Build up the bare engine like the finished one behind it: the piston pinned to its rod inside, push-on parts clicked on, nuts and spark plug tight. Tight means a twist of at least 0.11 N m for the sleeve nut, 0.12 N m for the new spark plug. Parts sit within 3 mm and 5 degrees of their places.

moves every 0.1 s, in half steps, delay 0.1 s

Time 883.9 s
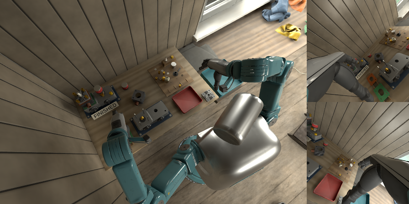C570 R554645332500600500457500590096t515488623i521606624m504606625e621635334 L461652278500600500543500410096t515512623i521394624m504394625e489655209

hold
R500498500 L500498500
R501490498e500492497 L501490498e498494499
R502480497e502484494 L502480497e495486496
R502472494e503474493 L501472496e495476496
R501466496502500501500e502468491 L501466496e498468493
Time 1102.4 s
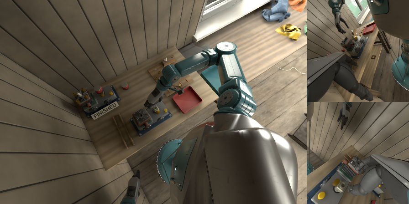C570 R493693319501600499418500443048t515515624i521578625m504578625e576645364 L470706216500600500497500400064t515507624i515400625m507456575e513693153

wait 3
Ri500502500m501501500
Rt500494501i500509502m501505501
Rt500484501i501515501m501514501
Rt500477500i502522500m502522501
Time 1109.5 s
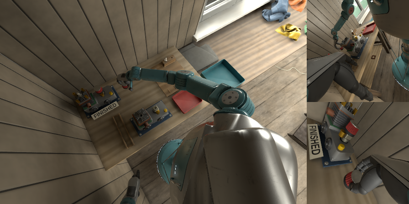C570 R438727368495600503407495537037t516519624i524572625m506572625e533668344 L470706216500600500497500400064t515507624i515400625m507456575e513693153

R592440417498440499500t502526493i499488497m500487496
R592440417498438499500t502526493
R593442418498440499500
R593442418497440500500
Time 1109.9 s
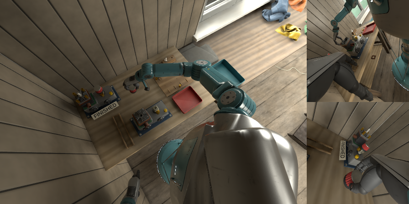C570 R456714352495600501400495498036t515520624i524571625m506572625e555663355 L470706216500600500497500400064t515507624i515400625m507456575e513693153

R593442418497440500500
R591440419498440499500
R589440420498440499500
R587452423497444498500
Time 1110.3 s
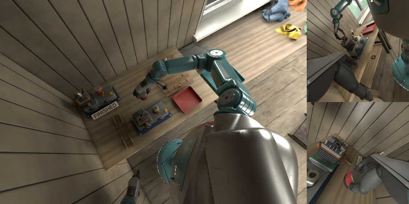C570 R473703337494600499408495462036t515520624i524571625m506572625e569653362 L470706217500600500497500400064t515507624i515400625m507456575e513693153

R578484432497450498500
R558514447498460499500
R530534473498478499500
R509538492
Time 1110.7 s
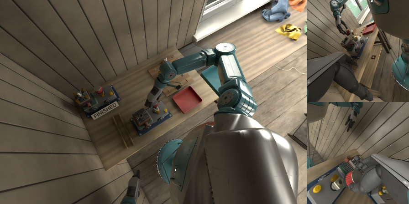C570 R492698321496600497431495428036t515520624i524571625m506572625e576646364 L471706216500600500497500400064t515507624i515400625m507456575e513693153

R500528500
R500514500
hold
hold
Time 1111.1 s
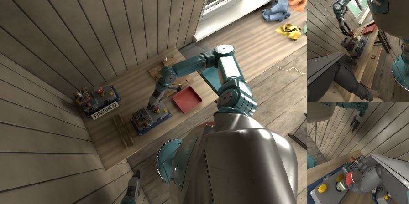C570 R493703320497600496433495426036t515520624i524571625m506572625e576648363 L470706217500600500497500400064t515507624i515400625m507456575e513693153

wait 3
R500500500
R500502500
R500504500502500501500
R498506499
R500508497503500500500
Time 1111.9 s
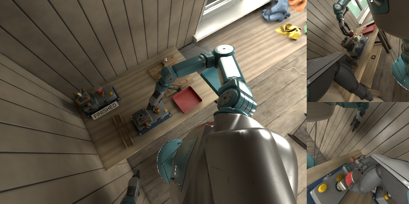C570 R493704320496600497433495426036t515520624i524571625m506572625e576648363 L470706216500600500497500400064t515507624i515400625m507456575e513693153

R500510497503500500500
R501510498
R500510500502500501500
R500510500
